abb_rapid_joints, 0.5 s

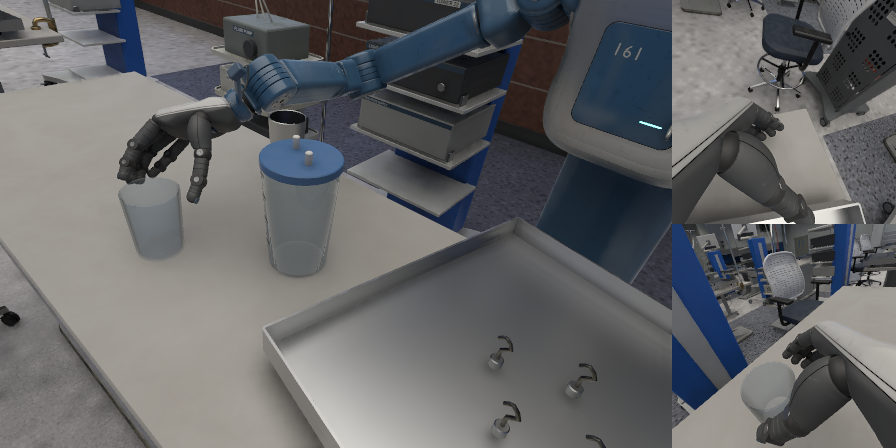R joints 22 54 -20 104 19 -61 105, 840 -513 132, 62 31 -72, 48 -87 4, 121, tips 21 -5 177, 30 137 178, 6 138 178, -18 138 173, -38 133 153. L joints 18 49 -11 105 27 -81 129, 793 532 100, 69 -33 -65, -2 -90 43, 136, tips 21 15 175, 30 -148 177, 6 -149 178, -18 -150 173, -40 -147 146. Torso joints 437. Camera 1074 184 547, -58 -57 -58, -74 66 9
T_ROB_R: MoveAbsJ [21.8,54.4,-19.7,103.6,18.8,-61.0,105.1], vmax, fine, tool0;
T_ROB_R: g_MoveTo 121.0;
T_ROB_R: Set_thumb [21.3,-4.8,176.5];
T_ROB_R: Set_index [29.8,137.1,177.9];
T_ROB_R: Set_middle [5.7,137.9,177.9];
T_ROB_R: Set_ring [-17.6,138.2,172.6];
T_ROB_R: Set_little [-38.4,132.7,152.8];
T_ROB_L: MoveAbsJ [18.2,49.2,-10.8,105.0,26.6,-80.7,129.4], vmax, fine, tool0;
T_ROB_L: g_MoveTo 136.3;
T_ROB_L: Set_thumb [21.3,15.4,175.3];
T_ROB_L: Set_index [29.9,-148.4,177.0];
T_ROB_L: Set_middle [5.6,-149.0,177.9];
T_ROB_L: Set_ring [-17.8,-149.9,172.6];
T_ROB_L: Set_little [-39.9,-147.0,145.9];
Set_torso [437.0];

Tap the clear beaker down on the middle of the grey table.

T_ROB_R: MoveAbsJ [23.5,50.7,-21.6,99.9,15.3,-59.7,104.9], vmax, fine, tool0;
T_ROB_R: g_MoveTo 100.7;
T_ROB_R: Set_thumb [21.4,5.8,176.5];
T_ROB_R: Set_index [29.8,125.3,177.9];
T_ROB_R: Set_middle [5.8,127.7,177.8];
T_ROB_R: Set_ring [-17.6,128.1,172.6];
T_ROB_R: Set_little [-39.0,122.4,155.2];
T_ROB_L: MoveAbsJ [18.1,49.3,-10.7,105.1,26.7,-80.6,129.4], vmax, fine, tool0;
